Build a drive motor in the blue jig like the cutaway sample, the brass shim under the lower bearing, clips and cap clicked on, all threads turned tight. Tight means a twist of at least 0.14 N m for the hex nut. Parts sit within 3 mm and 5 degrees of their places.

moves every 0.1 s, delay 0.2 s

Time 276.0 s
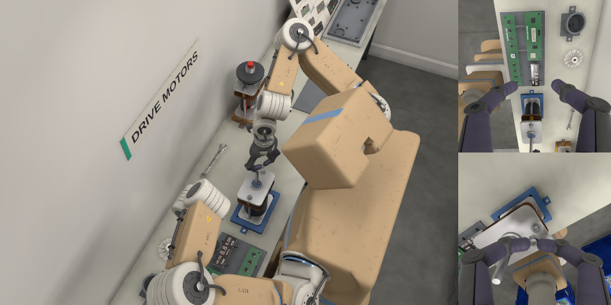C556 R516796435501600500587500549007t500487630i500511630e538703479 L472768358500600500410500544046t500531646i500469646e474686303

hold
hold
R502499501
R503499501
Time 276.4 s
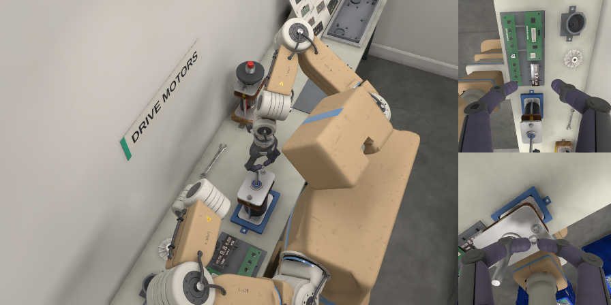C556 R517796435500600499587500549007t500487629i500511631e538703479 L472768358500600500410500544046t500531646i500469646e474686303

hold
hold
R501499500
R501500500
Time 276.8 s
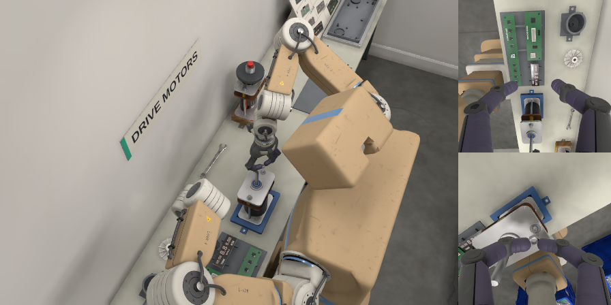C556 R517796435500600499587500549007t500487629i500511631e538703480 L472768358500600500410500544046t500531646i500469646e474686303

R502507501
R502514501
R502515500
R501511500500500501500
R501508500
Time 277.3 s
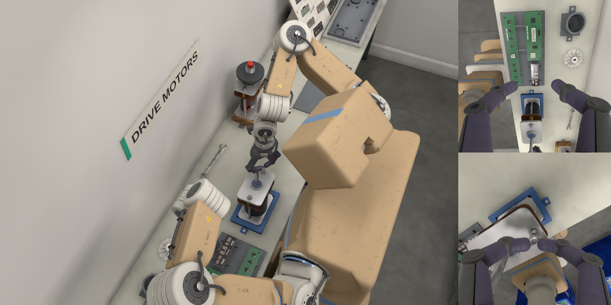C556 R517800435501600499587500549007t500487629i500511631e536707480 L472768358500600500410500544046t500531646i500469646e474686303

R502507500
R501504500
R501501500500503500500t500503499
R501500500500517500500
